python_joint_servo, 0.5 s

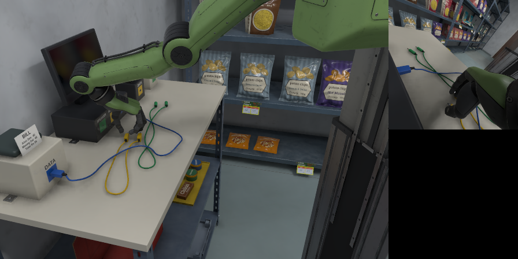R joints 37 22 36 -109 164, 428 -436 33, -1 -14 -99, -100 1 0, 30, tips 14 20 125, 21 65 125, 4 65 125, -12 48 116. Torso joints 810. Base. Camera 442 498 539, -20 -85 -49, -97 23 0
arm.servo_j([0.646, 0.392, 0.626, -1.907, 2.857])
arm.gripper.move(0.030)
arm.move_thumb(0.014, 0.020, 0.125)
arm.move_index(0.021, 0.065, 0.125)
arm.move_middle(0.004, 0.065, 0.125)
arm.move_ring(-0.012, 0.048, 0.116)
torso.move(0.810)
base.move(0.000, 0.000, 0.000)

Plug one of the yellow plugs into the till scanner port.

arm.servo_j([0.693, 0.395, 0.500, -1.802, 2.859])
arm.move_index(0.021, 0.064, 0.125)
arm.move_middle(0.004, 0.066, 0.126)
arm.move_ring(-0.012, 0.047, 0.116)
